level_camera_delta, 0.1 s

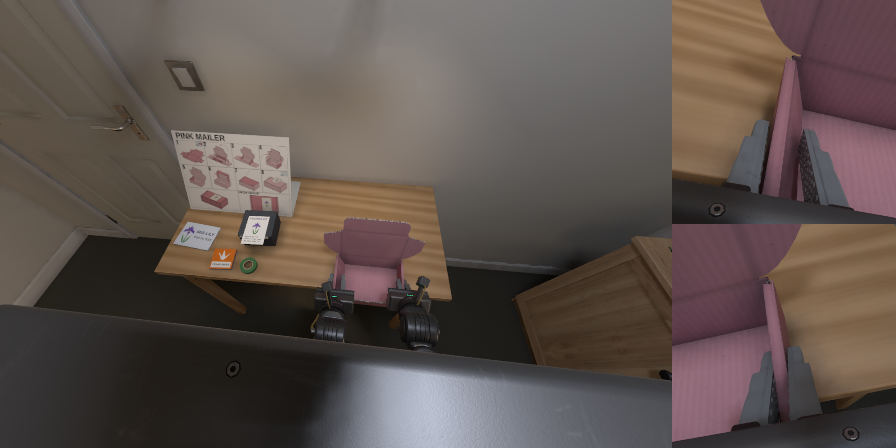R 208 732 249, 8 66 75, 99 0 -11, 8. L 4 736 268, 9 50 86, 99 0 -10, 27. Base. Head 6 57. Camera 1557, 0 84 54, 100 0 0

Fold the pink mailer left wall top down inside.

R499503499500500500492 L495499504485499502497 B500500500 E499500
